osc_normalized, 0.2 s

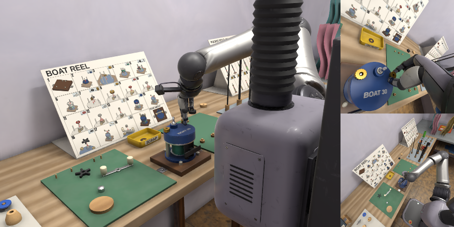R 399 -166 110, -1 0 -100, 77 -63 -1, 6, tips 13 26 104, 13 51 105, 6 38 52, -8 36 47. Base. Camera -158 409 429, 69 -64 -35, -69 -72 -5

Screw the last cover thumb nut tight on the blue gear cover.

[-0.002, 0.006, 0.001, 0.000, 0.000, 0.000, 0.78, -0.010, -0.078, 0.019, -0.010, 0.081, 0.024, 0.000, 0.000, 0.000, 0.000, 0.000, 0.000, 0.000, 0.000, 0.000]
